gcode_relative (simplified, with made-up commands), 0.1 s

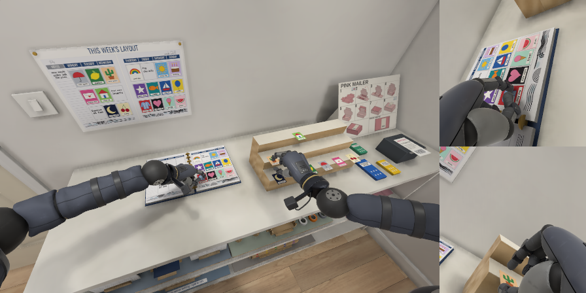R 516 -277 142, 67 15 -73, 73 8 68, 10, tips 15 29 125, 15 64 125, 7 43 74, -10 40 66, -21 40 59. L 550 37 25, 3 -2 -100, -73 68 -4, 0, tips 33 -78 94, 30 -113 120, 6 -41 64, -10 -37 59, -22 -38 54. Base. Head -9 42. Camera 134 -14 605, 73 -11 -67, -15 -99 0

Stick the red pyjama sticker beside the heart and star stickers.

T1 G91 G1 X1.5 Y-4.9 Z-1.0 A-0.1 B0.2 C0.2 S9.8
T2 G91 G1 X-2.2 Y2.6 Z-6.7
T2 M100 (index) -0.7 1.5 0.8
